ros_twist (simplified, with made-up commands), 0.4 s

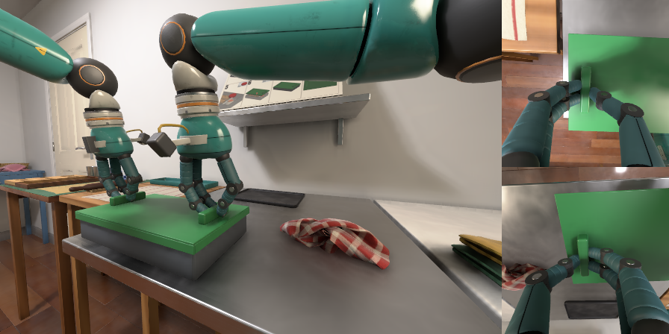R 407 206 73, 20 0 -98, -1 100 0, 8, tips 0 -15 145, 12 10 146, -12 10 146. L 403 440 73, 20 0 -98, -1 -100 0, 8, tips 0 13 145, 12 -12 146, -12 -12 146. Base. Head 24 4. Camera 176 36 160, 91 40 -7, 40 -92 0

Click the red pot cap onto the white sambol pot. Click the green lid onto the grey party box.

right_twist: {linear: {x: -0.001, y: 0.000, z: 0.030}, angular: {x: 0.00, y: 0.00, z: 0.00}}
right_gripper: {position: 0.000}
right_thumb: {thumb_x: 0.000, thumb_y: 0.000, thumb_z: 0.000}
right_index: {index_x: 0.000, index_y: 0.000, index_z: 0.000}
right_middle: {middle_x: 0.000, middle_y: 0.000, middle_z: 0.000}
left_twist: {linear: {x: -0.001, y: 0.001, z: 0.030}, angular: {x: 0.00, y: 0.00, z: 0.00}}
left_gripper: {position: 0.000}
left_thumb: {thumb_x: 0.000, thumb_y: 0.000, thumb_z: 0.000}
left_index: {index_x: 0.000, index_y: 0.000, index_z: 0.000}
left_middle: {middle_x: 0.000, middle_y: 0.000, middle_z: 0.000}
cmd_vel: {linear: {x: 0.000, y: 0.000}, angular: {z: 0.000}}
head: {pan: 0.00, tilt: 0.00}
